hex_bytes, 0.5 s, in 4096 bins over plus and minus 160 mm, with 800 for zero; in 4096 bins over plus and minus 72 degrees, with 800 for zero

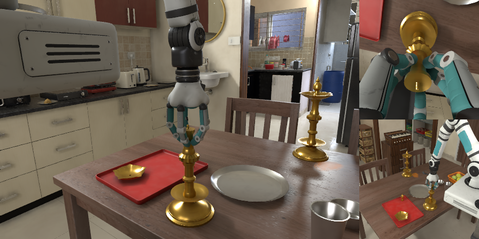R 18 214 629, 0 100 0, 21 0 -98, 20, tips 0 -18 146, 16 1 144, 9 15 145, -9 17 147, -14 -14 146. Base. Camera 430, -1 25 97, 100 3 0

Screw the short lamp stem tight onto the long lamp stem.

8157F47F07FE8027F9F668008008008037BA80E81B7EE7FF8008008007D58757F8800800800
